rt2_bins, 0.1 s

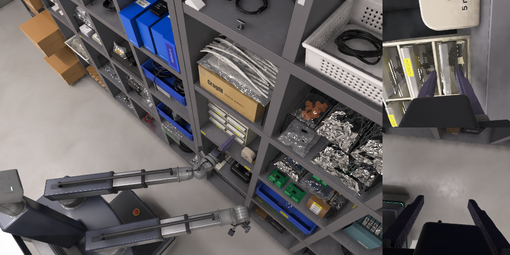R 545 -540 641, 0 0 -100, 0 -100 0, 80. L 798 -271 879, 100 -2 0, 0 0 -100, 34. Camera 269 -669 2165, 30 41 -86, 69 -71 -10

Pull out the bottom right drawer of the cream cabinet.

0 128 128 128 128 128 128 0 129 128 128 128 128 127 148
